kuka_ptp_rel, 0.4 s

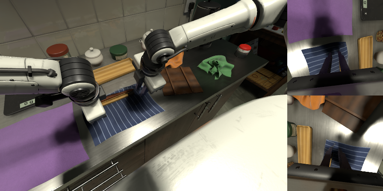R joints 112 55 -120 126 -109 66 -15, 455 -227 943, 37 0 -93, -93 0 -37, 26. L joints 111 3 -116 102 84 -65 11, 456 -30 940, 37 0 -93, 93 0 37, 26. Torso joints 382. Base. Head -32 50. Camera 135 -41 1347, 54 -34 -77, -53 -85 0

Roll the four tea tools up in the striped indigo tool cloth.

R: PTP_REL {A1 1.02, A2 0.38, A3 1.57, A4 -0.42, A5 11.36, A6 4.16, A7 -4.85}
L: PTP_REL {A1 -1.27, A2 2.10, A3 3.75, A4 0.25, A5 8.75, A6 -2.57, A7 -5.12}
